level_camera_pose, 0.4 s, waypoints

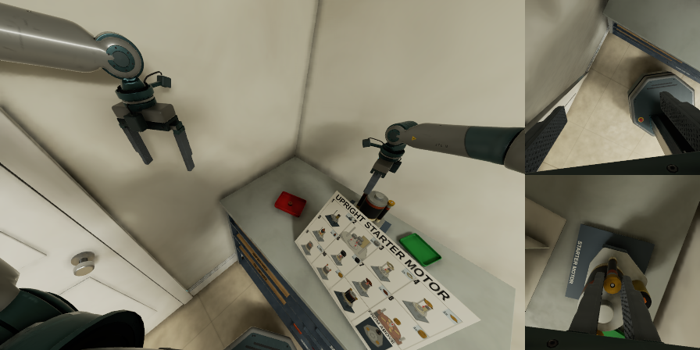R 448 541 502, 0 100 0, 68 0 74, 23. L -274 318 399, 0 100 0, 98 0 -21, 128. Base. Camera 1608, 0 68 73, 100 0 0
R612635375500600500568500574023 L432580350500600500598500479128 B500500500

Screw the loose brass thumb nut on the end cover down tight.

R612635376500600500533500594038
